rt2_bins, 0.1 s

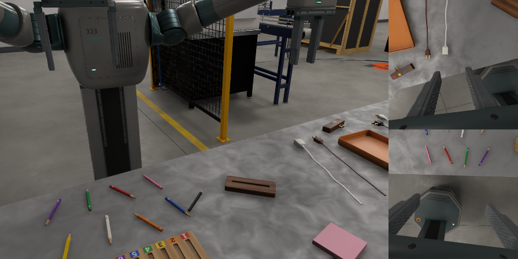R 510 -110 1157, 0 0 -100, 0 -100 0, 128. L 567 475 1130, 1 0 -100, -1 -100 0, 48. Camera 1247 -141 1321, -83 35 -43, 38 92 1

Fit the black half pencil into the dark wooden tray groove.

0 128 128 128 128 128 128 0 134 111 123 127 124 120 167
